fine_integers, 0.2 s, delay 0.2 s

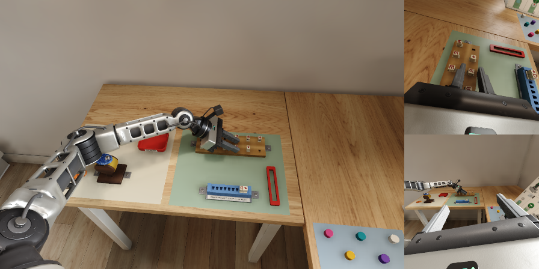R 300 -252 289, 59 80 -7, 80 -57 18, 110. L 608 305 40, 63 -52 -58, -63 -77 0, 28. Camera 259 -53 715, 33 53 -78, 83 -55 -3
30039,-25214,28932,-16870,-10535,-17230,11000,60842,30543,3980,23952,-8580,12406,2777

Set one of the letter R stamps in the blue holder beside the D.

30028,-25223,28932,-16879,-10526,-17240,11000,60819,30543,4008,23986,-8572,12375,0
